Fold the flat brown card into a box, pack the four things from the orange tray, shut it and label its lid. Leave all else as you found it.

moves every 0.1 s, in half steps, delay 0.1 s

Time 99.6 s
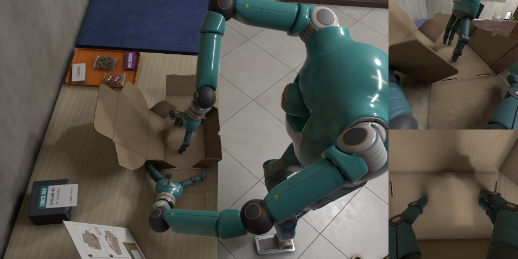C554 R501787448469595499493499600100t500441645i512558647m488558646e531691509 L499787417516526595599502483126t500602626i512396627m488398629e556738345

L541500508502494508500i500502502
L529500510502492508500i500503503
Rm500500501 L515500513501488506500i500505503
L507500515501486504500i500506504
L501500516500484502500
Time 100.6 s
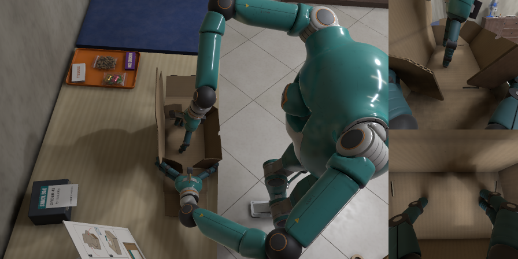C554 R501787448469595498493499600100t500441646i512558647m488558647e531690510 L506787422494526596600507504126t500602626i512401630m488398629e567739332

L485502505499502488500i500498498
Rt500496499 L488502503500502492500i500497498
hold
Li500497498
Li500499499
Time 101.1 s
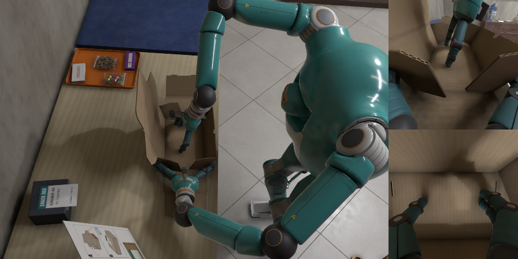C554 R501787448469595498493499600100t500441646i512558647m488558646e531691510 L504787422497526597600501503126t500602625i512397628m488398629e565738334

hold
hold
L498500502t500490510i500510508m500511508
Lt500488512i500512510m500516512
Li500511509
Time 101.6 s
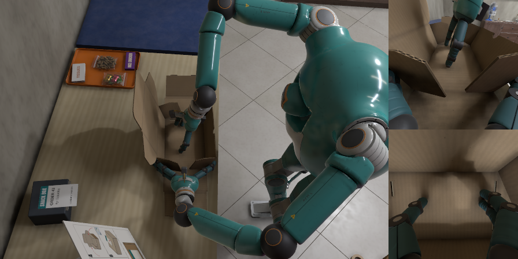C554 R501787448469595499493499600100t500441646i512558647m488558646e531691510 L503787422497526597600500503126t500599629i512398629m488403633e565738334

Rt500497499 Lt500493505
Lt501496503i501507505m500510506
Rm500499501 Lt501497503i501505504m500513507
Lt501497503i501504504
hold
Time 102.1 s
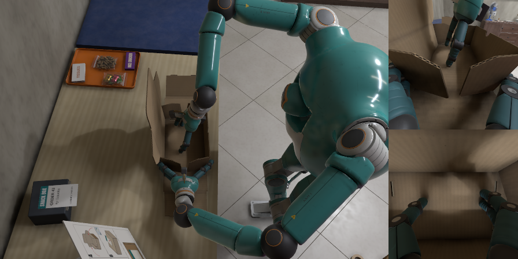C554 R501787448469595499493499600100t500441645i512558647m488559646e531691509 L503787421496526597600501504126t500596633i512405635m488413640e565738334

Rt500496500
Rm500498501
hold
hold
L500504502
